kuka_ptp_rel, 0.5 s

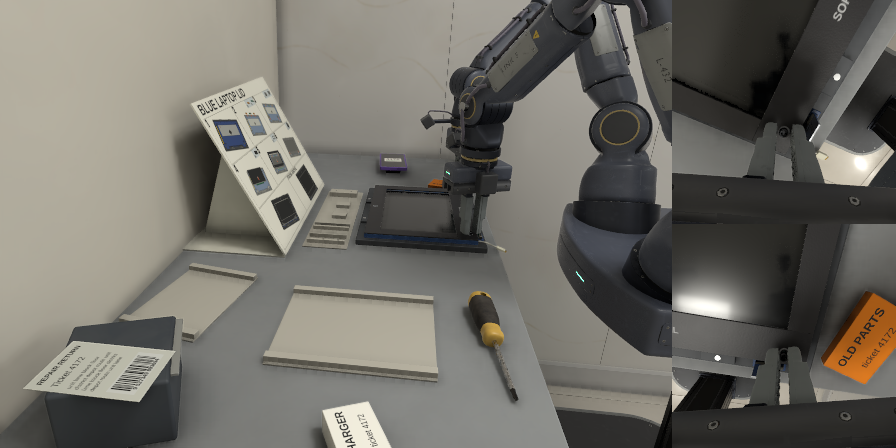R joints 24 18 24 121 -37 49 -169, 366 -250 44, -1 0 -100, 26 -97 0, 7. L joints -28 38 9 111 -30 48 169, 366 2 39, 0 0 -100, -94 -35 0, 13. Torso joints 435. Base. Camera 496 910 396, 13 -92 -37, -99 -14 1

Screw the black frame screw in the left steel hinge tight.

R: PTP_REL {A1 -0.19, A2 0.77, A3 -0.41, A4 0.35, A5 -0.89, A6 -0.89, A7 0.83}
R: GRIP(4.7)
L: PTP_REL {A1 -0.42, A2 0.04, A3 -0.67, A4 0.01, A5 0.41, A6 -0.27, A7 -0.43}
L: GRIP(0.0)
